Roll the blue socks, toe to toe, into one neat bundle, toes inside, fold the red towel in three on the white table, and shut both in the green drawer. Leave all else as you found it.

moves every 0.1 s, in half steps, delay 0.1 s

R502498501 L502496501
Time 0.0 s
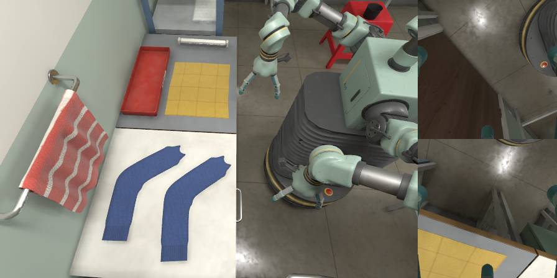C561 R545675409500600500483500401142t500418647i571541647m429541647e575621473 L568690305500600500517500599142t500582647i571459647m429459647e622600273

R502494501 L502494501
R504486502e499490497 L502486501e496490500
R504474502e498478499 L504474502e496478500
R504460502e498464499 L504460502e494464499
R502448501e498452499 L504448502e496452500
R501438503e499444497 L502438501e497444501
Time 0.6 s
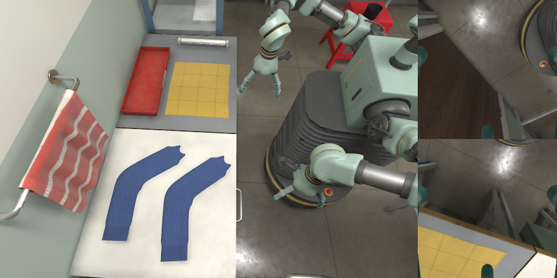C561 R545671409500600500483500401142t500418647i571541647m429541647e575616472 L568686305500600500517500599142t500582647i571459647m429459647e623595273

R502430501e502438496 L502430501e498440504
R504432502e502440496 L502432501e498440504
R504438502e499442497 L502436501e497444501
R502442501e499446497 L502440501e496444500
R501442503e499446497 L502440501e496446500
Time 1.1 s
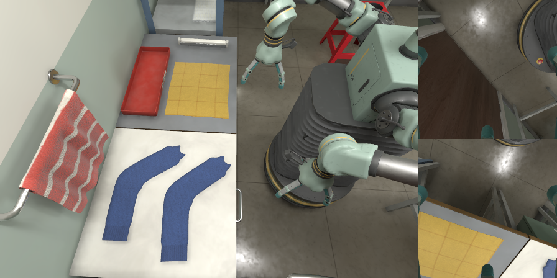C561 R545658409500600500483500401142t500418647i571541647m429541647e575604472 L568673305500600500517500599142t500582647i571459647m429459647e623583273

R502444501e499448497 L502444501e494446499
R504442502e499446497 L504442502e494446499
R504442502e499446497 L504442502e494444499
R504440502e499444497 L504440502e496444500
R502444501e499448497 L501442503e493446501
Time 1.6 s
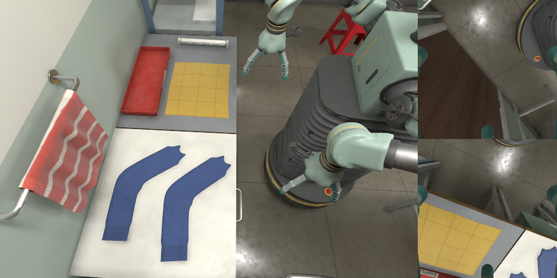C561 R545647409500600500483500401142t500418647i571541647m429541647e575592472 L568662305500600500517500599142t500582647i571459647m429459647e623572273

R502446501e499450497 L501446503e493448501
R501448503e499450497 L502446501e494450499
R503446503e498450499 L502446501e494450499
R504444502e499448497 L504442502e496448500
R504444502e499450497 L504444502e494448499
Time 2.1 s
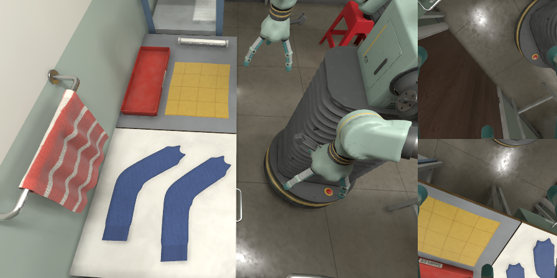C561 R545636409500600500483500401142t500418647i571541647m429541647e575582472 L568651305500600500517500599142t500582647i571459647m429459647e623561273

R504444502e499448497 L504444502e494446499
R502444501e497448497 L502444501e494446499
R502444501e499448497 L502444501e494446499
R502450501e496452498 L502450501e492450498
R504460502e496460500 L504460502e488456497
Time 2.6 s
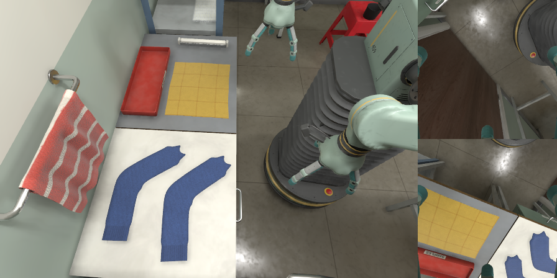C561 R545625409500600500483500401142t500418647i571541647m429541647e575571472 L568640305500600500517500599142t500582647i571459647m429459647e623550273

R504474502e496474500 L504472502e488470497
hold
hold
hold
hold
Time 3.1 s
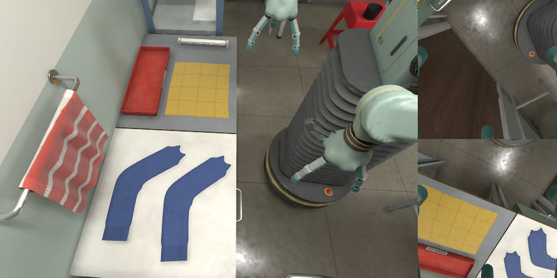C561 R545621409500600500483500401142t500418647i571541647m429541647e575568473 L568636305500600500517500599142t500582647i571459647m429459647e622547273

hold
L503496503
L500496504501498503500
L493496510503496503500e492500503
L486496516506492505500e489498504
L478494523510488507500e485496508
L469492530515484511500e483496508
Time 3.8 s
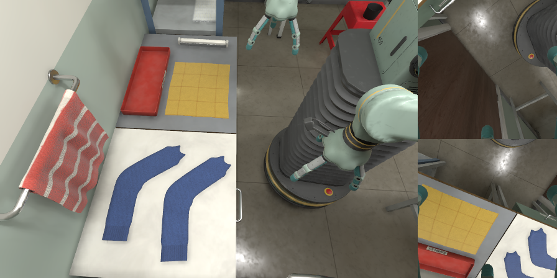C561 R545621409500600500483500401142t500418647i571541647m429541647e575568473 L566636307498600502514498599142t500582647i571459647m429459647e622546273

L460490539518480513500e481496509
L450488545522476515500e478496510
L441486552527472517500e473496510
L432480557531466519500e473496512
L423474561535462520500e470496513
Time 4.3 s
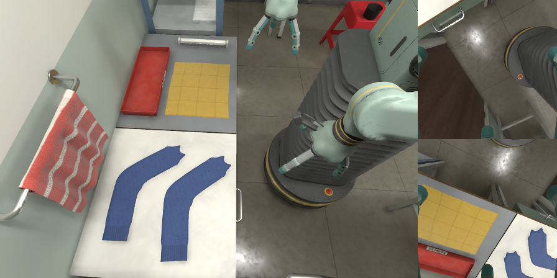C561 R545621409500600500483500401142t500418647i571541647m429541647e575567472 L556635315488598516500484599142t500582647i571459647m429459647e618545275

L414468566538458522500e467498514
L406462569545454523500e465498514
L398454567549448523500e462498515
L390446566553444523500e459498516
L384438561557442524500e457500517
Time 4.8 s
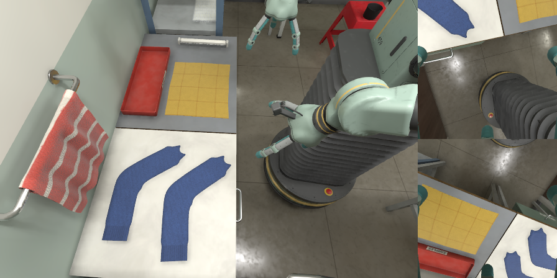C561 R545621409500600500483500401142t500418647i571541647m429541647e575567472 L537628329466587535474455586142t500582647i571459647m429459647e611544279

L379430556562440524500e454504518
L374422548566438524500e453504520
L373416536571436524500
L374412525572436525500
L378408512575436524500
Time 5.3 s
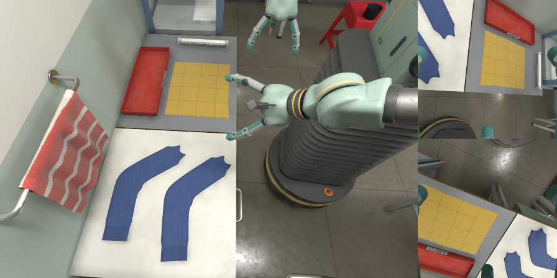C561 R545621409500600500483500401142t500418647i571541647m429541647e575567472 L510613339436561547455421542142t500582647i571459647m429459647e603544283

L382408498575438524500
L390408486576438526500e447514524
L398412473574440526500e446514526
L409416462573442527500e448514527
L420422454572446529500e449518525
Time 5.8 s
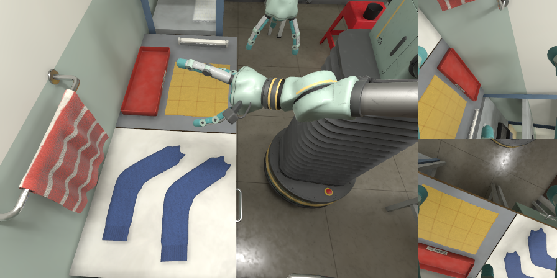C561 R545621409500600500483500401142t500418647i571541647m429541647e575567472 L486595337410525536465409478142t500582647i571459647m429459647e593545288

L430428446570448530500e449522525
L443438443565450530500e449522525
L453444439561452530500e451522526
L467452438556456531500e453522525
L477460441552460531500e456524524
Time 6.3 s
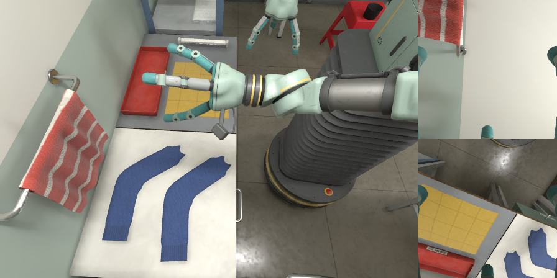C561 R545621409500600500483500401142t500418647i571541647m429541647e575567472 L472581325400496506499428431142t500582647i571459647m429459647e585549292

L485466442546462530500e459524523
L491472447539466529500e460522524
L498478453534468527500e463522523
L501484459530472525500e467520520
L506488463525476523500e469520519
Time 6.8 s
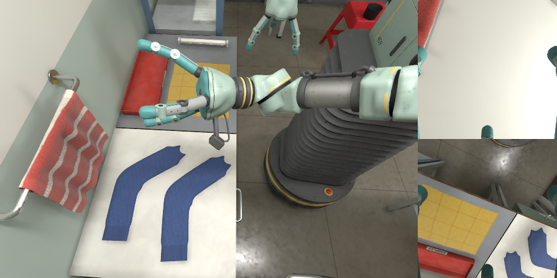C561 R545621409500600500483500401142t500418647i571541647m429541647e575567472 L469575313405478478530454416142t500582647i571459647m429459647e578553296

L507490470522480519500e475516515
L509492476517482517500e477516516
L508492482514486513500e480512515
L508494488510490511500
L506494492507494508500
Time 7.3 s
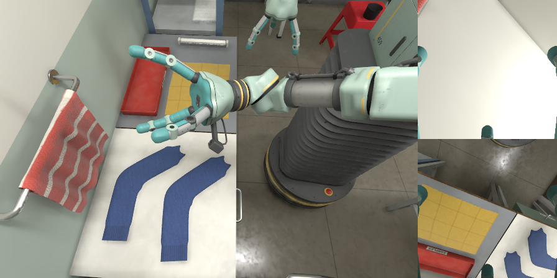C561 R545621409500600500483500401142t500418647i571541647m429541647e575567472 L470574306412471462545471416142t500582647i571459647m429459647e575555297

hold
hold
L504496502500498500500
hold
hold
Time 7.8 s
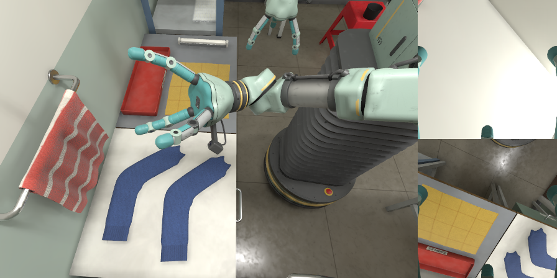C561 R545621409500600500483500401142t500418647i571541647m429541647e575567472 L470574305413470460548474416142t500582647i571459647m429459647e574556298

hold
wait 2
L505496503
L507494503
hold
hold
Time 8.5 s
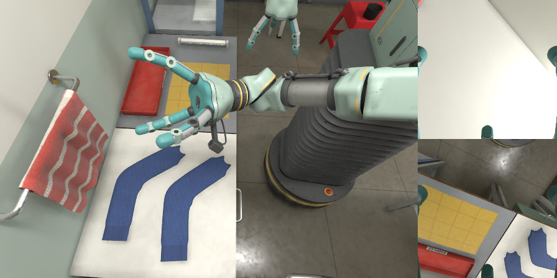C561 R545621409500600500483500401142t500418647i571541647m429541647e575567472 L471574305414470460548474416142t500582647i571459647m429459647e575556297

hold
Rt500502500i499499500m501499500 L512498497501500503500t500498500i498501500m502501500
Rt500510500i492495500m508495500 L523500489502500505500t500490500i491505500m509505500e505520476
Rt500512500i490494500m510494500 L543506474504500511500t500488500i490506500m510506500e515538449
Rt500511500i491495500m509495500 L562512461505500513500t500489500i490506500m510506500e525546432
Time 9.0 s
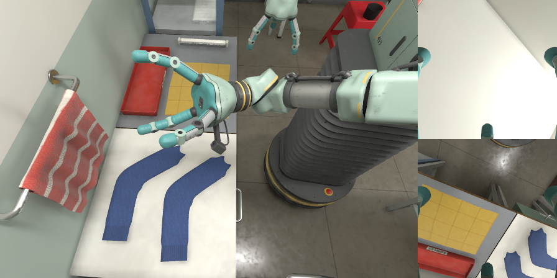C561 R545621409500600500483500401131t500427647i564537647m436537647e575567472 L473574304414469459549475416130t500573647i563463647m437463647e576558294

Rt500507499i491495499m509495499 L585520445507498519500t500493500i491505500m509505500
Rt500506500i491495500m509495500 L601522434509498524500t500494500i490506500m510506500
Rt500505500i491495500m509495500 L614526425512498527500t500495500i490506500m510505500
R503498503t500506500i490494500m510494500 L620528421513498530500t500494500i490505500m510505500
Rt500507500i490494500m510494500 L626528419513498530500t500493500i490506500m510506500
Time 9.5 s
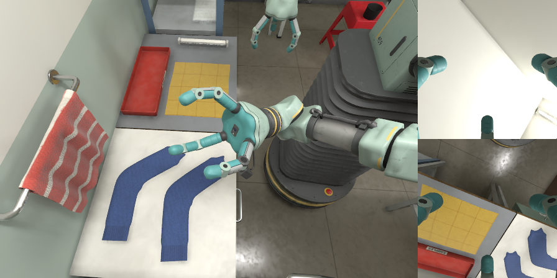C561 R545621409500600500483500401104t500437647i551529647m449529647e575567472 L493579290420459456552489416102t500563647i549472647m451471647e587571275

Rt500508500i490494500m510494500 L626530417511498529500t500492500i490506500m510506500
Rt500508500i490494500m510494500 L626530417511498529500t500492500i490506500m510506500e599598420
Rt500508500i490494500m510494500 L624528418511498529500t500492500i490506500m510506500e605608430
Rt500508500i490494500m510494500 L607526431511498525500t500492500i490506500m510506500
Rt500508500i489494500m511494500 L590524445510498520500t500492500i489506500m511506500
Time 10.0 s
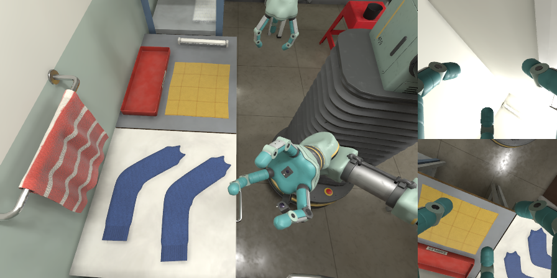C561 R545621409500600500483500401073t500449647i536520647m464520647e575567473 L517585273430448451554506416072t500551647i535480647m465480647e608592258

Rt500511500i489494500m511494500 L572524458510500516500t500489500i489506500m511506500
Rt500512500i490494500m510494500 L564530466513498510500t500488500i495503500m505503500e581666491
Rt500512500i495497500m505497500 L564544470518494504500t500488500i495503500m505503500
Rt500512500i496498500m504498500 L559564481527490495500t500487500
Rt500506500 L546586497538486485500t500497499i494503498m506503498
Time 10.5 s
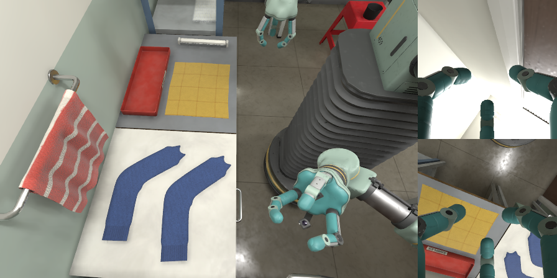C561 R545621409500600500483500401044t500466647i524514647m476514647e575568473 L531594265434450443556519419045t500534647i525486647m475485647e625622255

Rt500507498i489494496m511494496 L526602516546484473500t500488496i483510493m517510493e477590531
Rt500503500i499500500m501500500 L506614534550482464500t500497499i497502499m503502499e449610549
Rt500506498i493496497m507496497 L492618545552482458500t500487496i489507495m511507495e429634573
Rt500499501i504502502m496502502 L485622552554484455500t500501502i509495503m491495503
Rt500501501 L481618555554486455500
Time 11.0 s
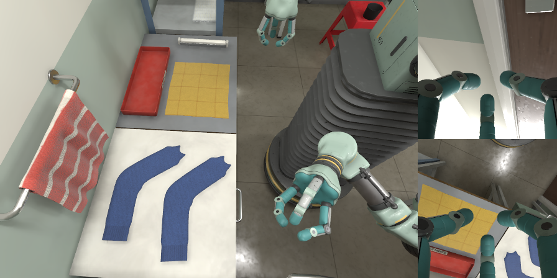C561 R545621409500600500483500401029t500474646i518510645m482510645e575567473 L533618270436489424571529436020t500522644i514492643m486492643e617645266

L483606552548488458500
Ri502501500m498501500 L487588542541490464500
Rt500501500 L490566531530492472500
L494544522522494481500
L499524513e479520536
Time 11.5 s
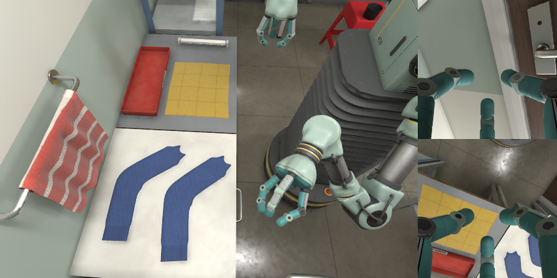C561 R545621409500600500483500401035t500474647i522513646m478513646e575567473 L529637278443525422582526449038t500527647i523487646m477487646e604666289

L502510505506498496500e489506515
Le495498502
hold
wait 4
R505496504
hold
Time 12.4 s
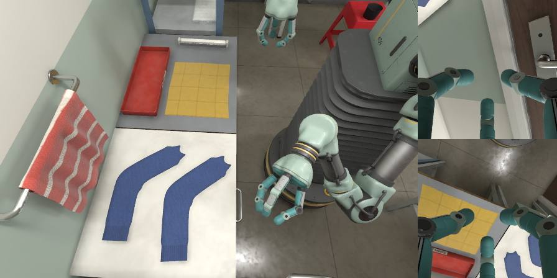C561 R545621409500600500483500401035t500474647i522513646m478513646e575567473 L529639278444528422583526450038t500527647i523487646m477486646e603668290

hold
hold
hold
L501496503 B503501501
B510503503
B519505507
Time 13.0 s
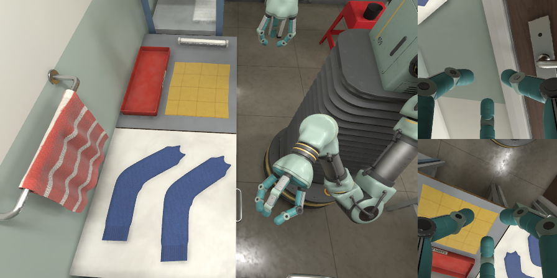C561 R545620409500600500483500401035t500474647i522513646m478513646e573567472 L529638278444528422583526451038t500527647i523487646m477486646e602667290

B528507510
B536510512
B543512514
B549513517
B552514519
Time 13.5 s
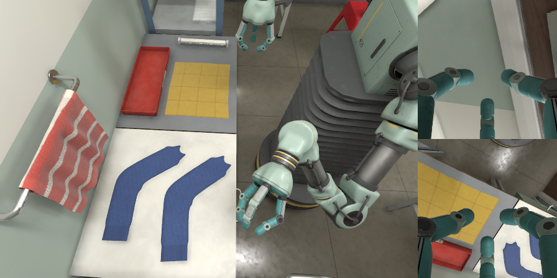C561 R523621401500600500488500401035t500474647i522513646m478513646e550568466 L514639270448528419585526455038t500527647i523487646m477486646e587667285

B554515519
B555515519
B555515519
B552515518
B548514516
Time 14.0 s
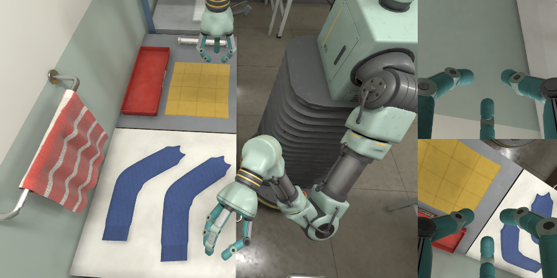C561 R494621389500600500495500400035t500474647i522513646m478513646e516567455 L493639257454528416588526460038t500527647i523487646m477486646e566667277

B543512515
L508494503 B536509513
B528507510
B519505506
B510503503
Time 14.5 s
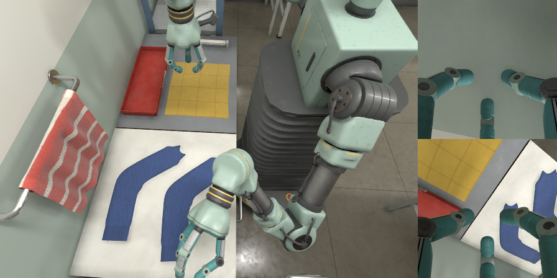C561 R477621380500600500499500400035t500474647i522513646m478513646e496567448 L482639248457528414590526464038t500527647i523487646m477486646e553668272

hold
hold
hold
hold
hold
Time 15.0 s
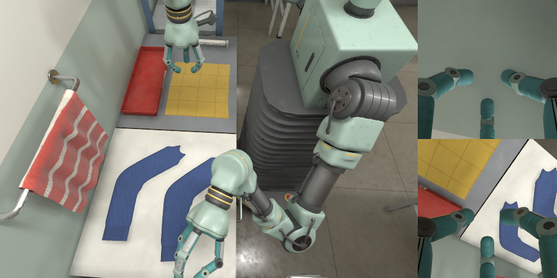C561 R477621380500600500499500400035t500474647i522513646m478513646e495567447 L482638248457528414590526464038t500527647i523487646m477486646e552668272

hold
hold
hold
hold
hold
